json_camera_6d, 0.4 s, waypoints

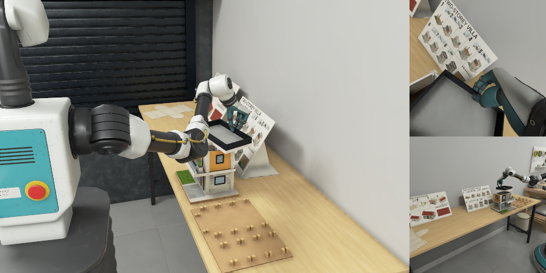R 121 -34 1442, -8 92 39, 80 -18 57, 0, tips 15 41 125, 23 56 125, 7 55 125, -10 42 56, -22 42 51. Base. Camera 788, 0 -92 -38
{"arm": {"position": [0.121, -0.034, 1.442], "rotation": [-0.594, -0.356, 0.722, 0.801, -0.176, 0.572], "gripper": 0.000, "thumb": [0.015, 0.041, 0.125], "index": [0.023, 0.056, 0.125], "middle": [0.007, 0.055, 0.125], "ring": [-0.010, 0.042, 0.056], "little": [-0.022, 0.042, 0.051]}, "base": [0.000, 0.000, 0.000]}

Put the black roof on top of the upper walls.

{"arm": {"position": [0.099, -0.037, 1.462], "rotation": [-0.420, -0.345, 0.839, 0.906, -0.104, 0.410], "gripper": 0.000, "thumb": [0.017, 0.059, 0.117], "index": [0.022, 0.048, 0.122], "middle": [0.006, 0.046, 0.121], "ring": [-0.010, 0.042, 0.056], "little": [-0.021, 0.042, 0.051]}, "base": [0.000, 0.000, 0.000]}
